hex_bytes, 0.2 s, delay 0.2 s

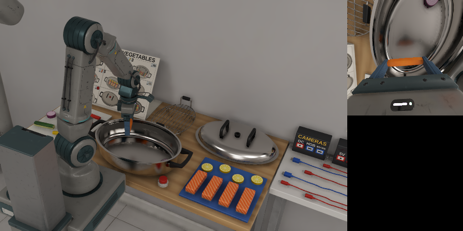R -148 944 1317, -2 100 -1, -5 -1 -100, 93. Base. Camera 1067, 2 56 83, 100 -4 0

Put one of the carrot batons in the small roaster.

A2C8F681281380299A2EF800800800
